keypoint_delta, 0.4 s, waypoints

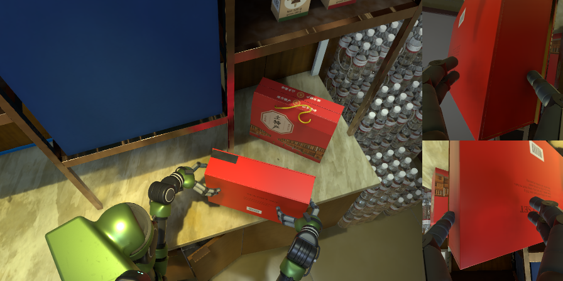R 242 1318 468, -22 58 78, -96 3 -29, 107, tips 0 -63 145, 12 60 147, -12 60 147. L -63 1333 597, 85 50 16, -23 9 97, 101, tips 0 60 145, 12 -57 146, -12 -57 147. Camera 1571, -4 86 50, 100 5 0

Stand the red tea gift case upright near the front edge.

R600501547435497504485499468t500533502i500500500m500500500 L585497469483502504497510540t500469502i500500500m500500500
